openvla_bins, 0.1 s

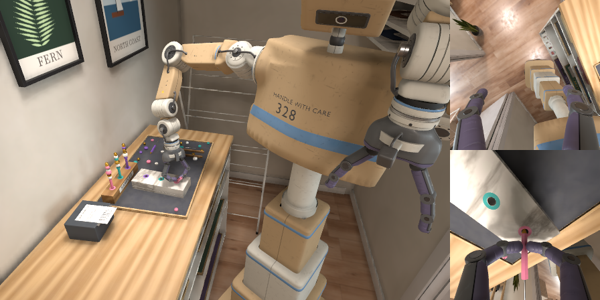R -195 127 1154, 8 93 37, 85 -26 46, 4, tips 0 -11 129, 0 9 131. L 246 84 457, -3 84 54, -76 -38 53, 126, tips 0 75 146, 0 -74 147. Base. Camera 806, 4 -84 -54

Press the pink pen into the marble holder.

128 128 129 128 128 128 0 128 129 128 128 126 128 128 128 128 128 128 128 255 128 128 128 128 128 128 128 128 128
